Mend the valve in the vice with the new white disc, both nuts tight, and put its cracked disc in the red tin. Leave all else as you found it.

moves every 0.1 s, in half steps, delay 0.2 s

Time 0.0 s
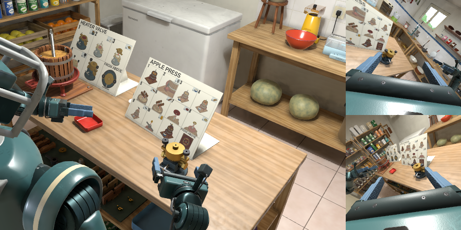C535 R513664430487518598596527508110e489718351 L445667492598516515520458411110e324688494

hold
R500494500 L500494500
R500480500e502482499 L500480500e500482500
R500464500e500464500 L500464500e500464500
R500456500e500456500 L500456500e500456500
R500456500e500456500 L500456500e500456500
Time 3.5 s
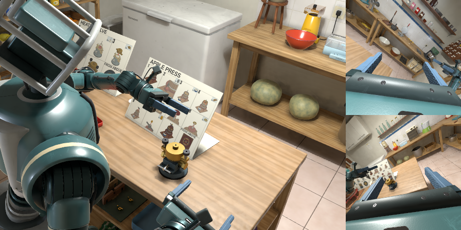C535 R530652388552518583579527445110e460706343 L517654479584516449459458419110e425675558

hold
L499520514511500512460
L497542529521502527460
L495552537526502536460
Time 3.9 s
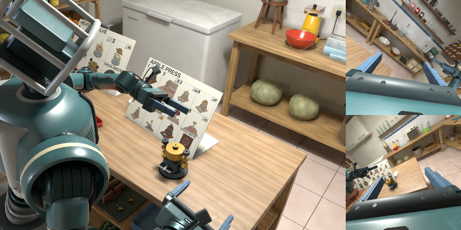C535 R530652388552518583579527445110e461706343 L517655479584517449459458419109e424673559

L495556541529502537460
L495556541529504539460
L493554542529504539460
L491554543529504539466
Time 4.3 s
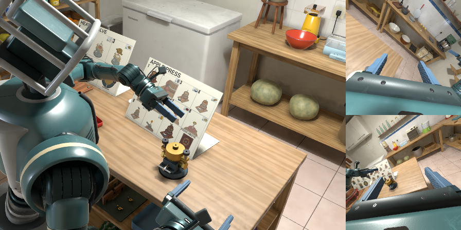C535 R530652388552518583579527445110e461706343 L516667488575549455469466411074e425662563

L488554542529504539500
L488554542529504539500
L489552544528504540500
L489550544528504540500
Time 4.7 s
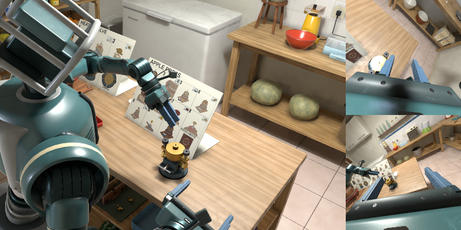C535 R530652388552518583579527445110e461706343 L514679497554577467474478406038e431658562

L489550544528504540500
L489550544528504540500
L489548544528506540500
L490542541524506537500
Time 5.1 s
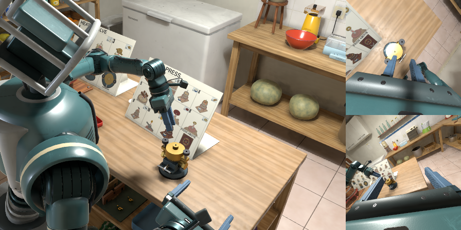C535 R530652388552518583579527445110e461706343 L511690507527595484476490403035e440656559

L492534536521504532500
L493520522514502518500
hold
hold
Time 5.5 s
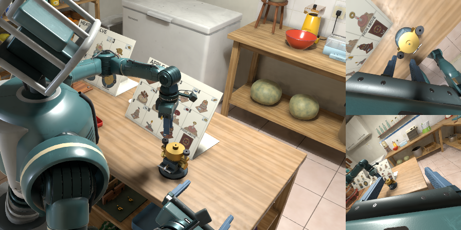C535 R530652388552518583579527445110e461706343 L509699516500600499474499403035e447655556

hold
L498526501
L493552504500502500500
L493556504
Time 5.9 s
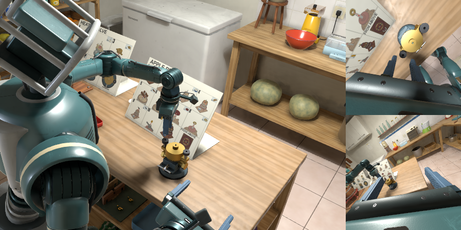C535 R530652388552518583579527445110e461706343 L509700516500600500474500403035e447656556

L498544501
L500532500
L501520502
L500510500
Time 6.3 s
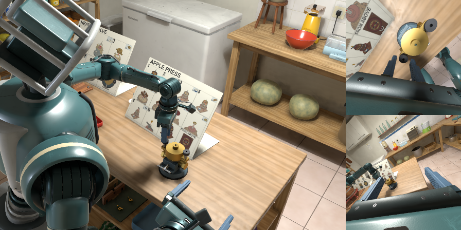C535 R530652388552518583579527445110e461706343 L508711516500600500473500404035e445660556

hold
hold
L500500500499486498464
L500500500499466498500
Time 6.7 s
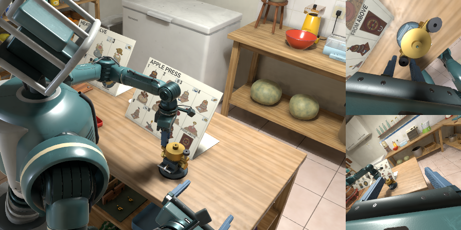C535 R530652388552518583579527445110e461706343 L508713516500600500473500404035e445661556

L500500500500438500500
L501500502500412500500
L501500502500400500500
L501500502500398500500
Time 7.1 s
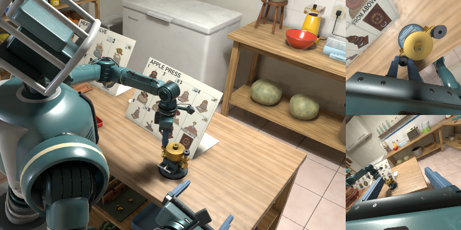C535 R530652388552518583579527445110e461706343 L508713516501600500509500400023e444662556

L501500502500396500500
L501500502500398500500
L501500502500396500500
L501500502500396500500e501506497
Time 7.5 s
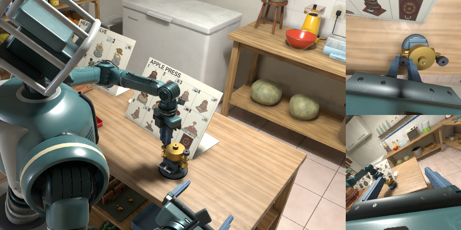C535 R530652388552518583579527445110e461706343 L508713516501600500576500436023e444666555

L501500502500398500500
L501500502500396500500
L501500502500396500500
L500500500500398500500
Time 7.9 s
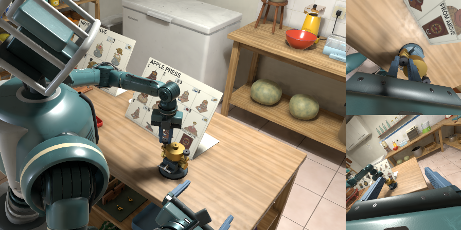C535 R530652388552518583579527445110e461706343 L508713516501600500600499509023e444668554

L500500500498396501500
L500500500498398501500
L500500500501398502500
L500500500501398502500e502508495
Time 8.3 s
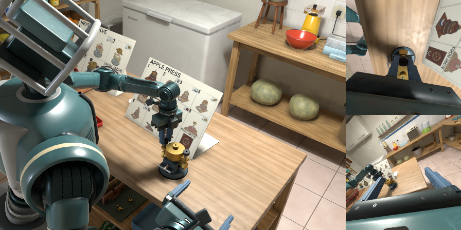C535 R530652388552518583579527445110e461706342 L508713516500600500563499578023e444672552

L500500500500396500500e502492504
L500500500500398500500
L500500500500398500500e501504497
L500500500500396500500e501494502
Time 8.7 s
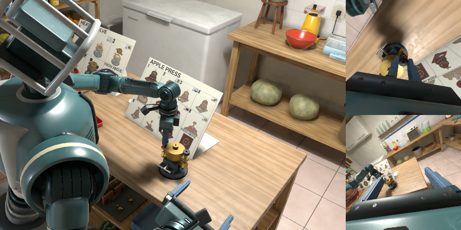C535 R530652388552518583579527445110e461706342 L508713516500600500490500600023e444672552

L500500500500396500500
L500500500500398500500e501504497
L500500500500398500500e501494502
L500500500501396502500
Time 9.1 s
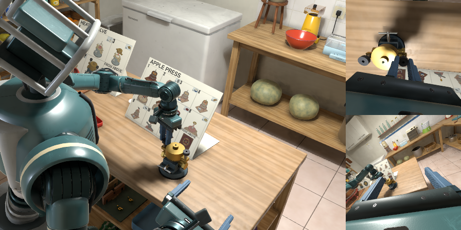C535 R530652388552518583579527445110e461706342 L508713516500600500422500563023e444673552

L500500500501398502500e501504497
L500500500500398500500e502492504
L500500500500396500500
L500500500501404502500
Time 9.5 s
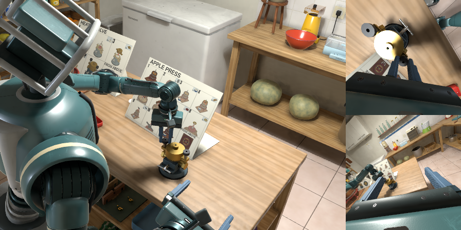C535 R530652388552518583579527445110e461706343 L508713516500600500401500490023e444672552

L500500500501440502500
hold
hold
L500500500500500500500
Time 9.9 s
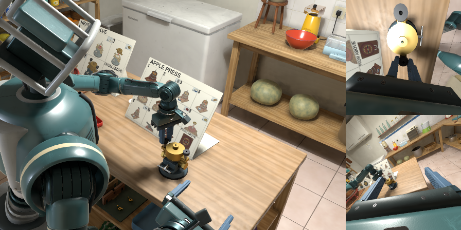C535 R530652388552518583579527445110e461706342 L508713516500600500421500438023e444674551

hold
L500500500500502500511
L500500500500516500500
L500502500500534500500
L501502502500564500500e501484506
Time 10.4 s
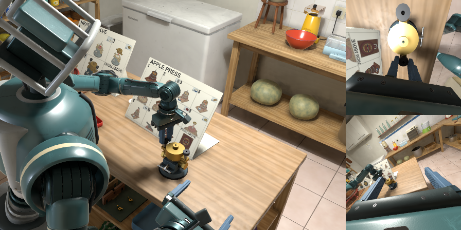C535 R530652388552518583579527445110e461706342 L508713516500600500420500440033e444674551

L500500500498592501500
L500500500498606501500
L500500500500608500500
L500500500499608498500
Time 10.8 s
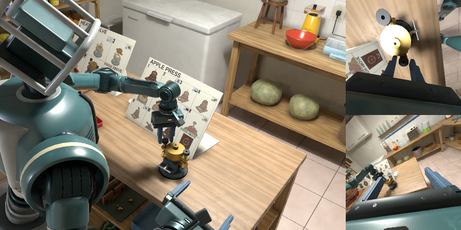C535 R530652388552518583579527445110e460706343 L508713516500600500400500491034e444670552

L500498500499608498500e502480508
L500500500500606500500
L500500500500606500500
L500500500500606500500
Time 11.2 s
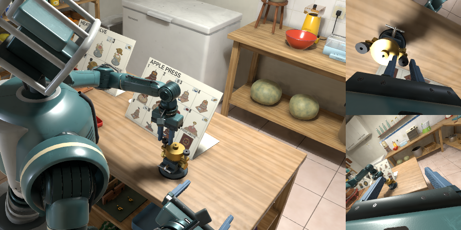C535 R530652388552518583579527445110e460706343 L508713516500600500426500568034e444667554

L500500500500606500500
L500500500500608500500
L500500500500606500500e501482506
L500498500500606500500
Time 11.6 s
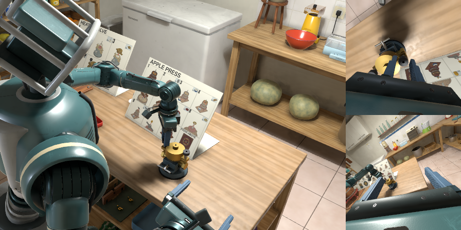C535 R530652388552518583579527445110e460706343 L508713516500600500500500600034e444664555

L500500500500608500500
L500500500500608500500
L501500502500606500500
L501500502500608500500
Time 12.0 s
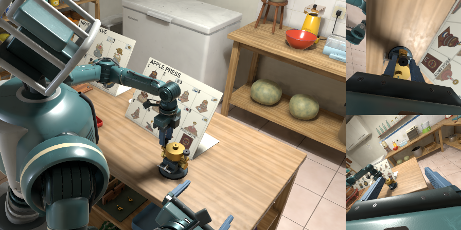C535 R530652388552518583579527445110e461706343 L508713516500600500573500569034e445661556

L500500500500608500500
L500500500500608500500e502484504
L500500500500608500500
L500498500500606500500
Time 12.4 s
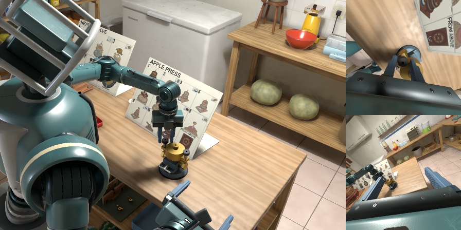C535 R530652388552518583579527445110e461706343 L508713516500600500600500492034e445659556

L500500500498608501500
L500500500498608501500
L500500500500606500500
L500500500500606500500
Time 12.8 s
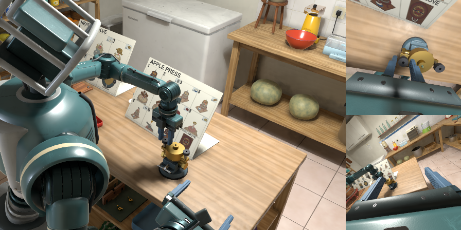C535 R530652388552518583579527445110e461706342 L508713516500600500562500421034e445657557

L500500500499600498500e501488502
L502500499499562498500
L500500500
hold
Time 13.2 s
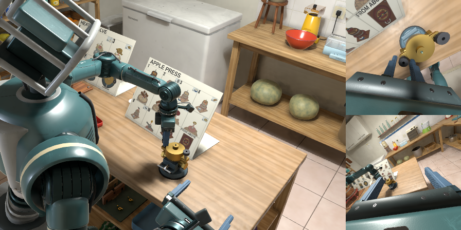C535 R530652388552518583579527445110e461706343 L508713517500600500492500400034e445655557

hold
L500498500500484500466
L500498500500466500500
L500500500500436500500
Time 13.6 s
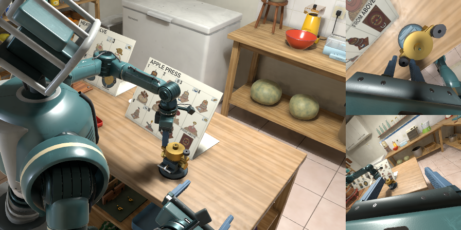C535 R530652388552518583579527445110e460706343 L508713516500600500490500400033e445655557

L500500500500406500500
L500500500500394500500
L500500500500392500500e500502500
L500500500500394500500
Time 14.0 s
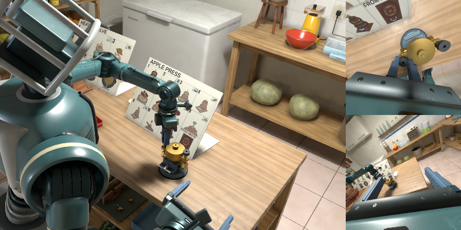C535 R530652388552518583579527445110e460706343 L508713516501600500545500411023e445657557

L500500500500394500500
L500498500500394500500
L500498500500392500500
L500498500500392500500
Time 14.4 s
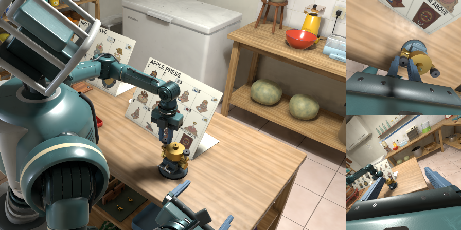C535 R530652388552518583579527445110e461706342 L508713516501600500596499472023e445659556

L502498499500394500500
L502498499500394500500e503506496
L502498499500392500500
L502498499500392500500
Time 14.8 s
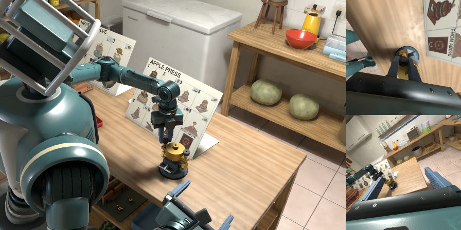C535 R529652388552518583579527445110e461706342 L508713516500600500586499552023e444661556

L502498499500392500500
L502498499500394500500e501506497
L502498499500394500500
L503498501500394500500
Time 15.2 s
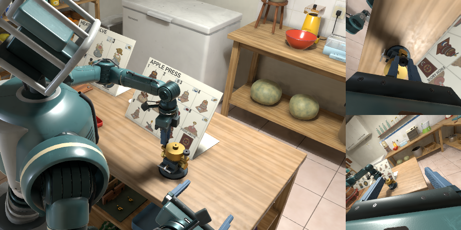C535 R530652388552518583579527445110e461706343 L507713516500600500520500598023e444664555

L503498501500392500500
L503498501500392500500
L503498501500392500500e501508497
L501498502500394500500
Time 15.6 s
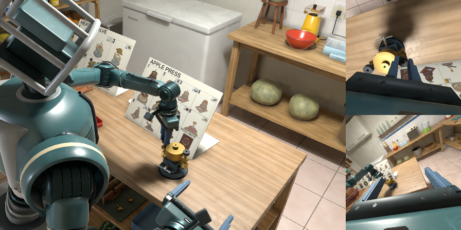C535 R529652388552518583579527445110e460706343 L507713516500600500442500581023e444667554

L501498502500392500500
L501498502500392500500
L501498502500394500500
L501496502500392500500
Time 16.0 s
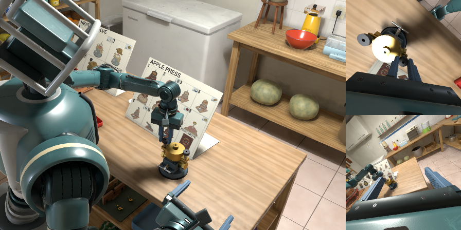C535 R530652388552518583579527445110e461706342 L508712516500600500401500512023e444670553

L501496502501400502500e500508496
L500496500501440502500
L498498501500478500500
hold
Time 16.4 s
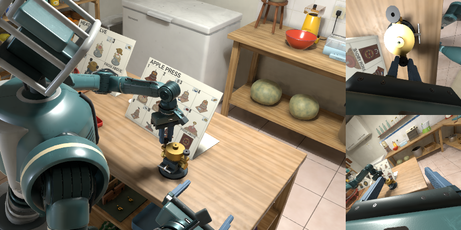C535 R530652388552518583579527445110e461706343 L508712516500600500419500441023e444672552

hold
L498498501500516500511
L498500501500536500500
L500500500500566500500
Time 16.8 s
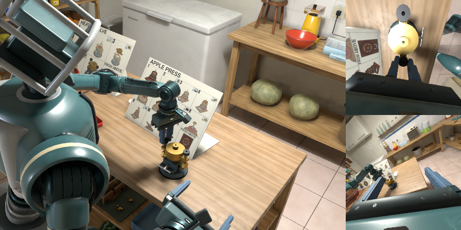C535 R530652388552518583579527445110e461706343 L508712516500600500421500439023e444672552

L500500500500594500500
L500500500500606500500
L500500500500606500500
L500500500500608500500e504480507
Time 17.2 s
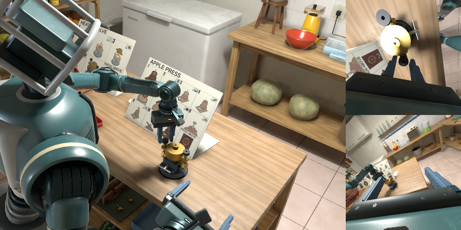C535 R530652388552518583579527445110e461706343 L508712517500600500400500491034e444670553

L500500500500608500500
L500500500500608500500
L500500500500608500500
L500500500500606500500
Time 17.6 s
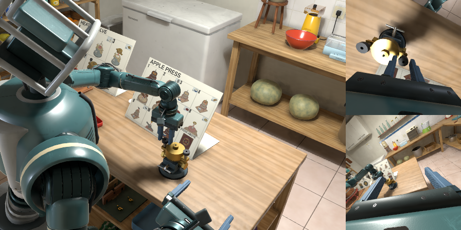C535 R530652388552518583579527445110e461706342 L508712516500600500426500568034e444666554

L500500500498606501500
L500500500498608501500e501480506
L500500500500606500500
L500500500500606500500
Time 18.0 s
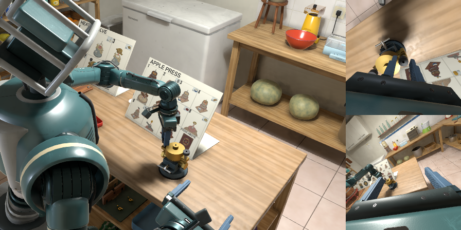C535 R530652388552518583579527445110e461706342 L508712516500600500500500600034e444663555

L500500500500608500500
L500500500500606500500
L500500500500608500500
L500500500499608498500
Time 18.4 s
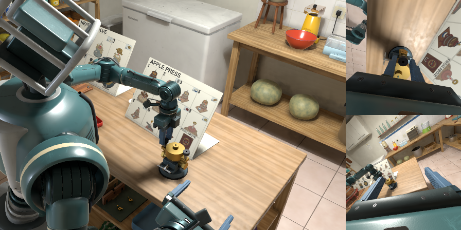C535 R530652388552518583579527445110e461706343 L508712516500600500573500569034e445661556

L500498500499606498500
L500500500500608500500e502484504
L500500500500606500500
L501500502500606500500
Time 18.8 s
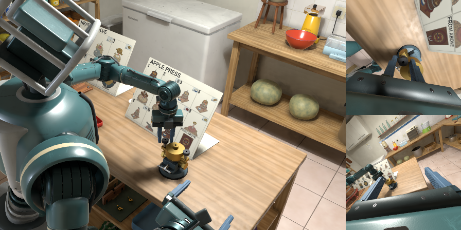C535 R530652388552518583579527445110e461706343 L508712516500600500600500492034e445659556

L500500500500608500500
L500498500500608500500
L500500500500606500500
L500500500500608500500e501488502
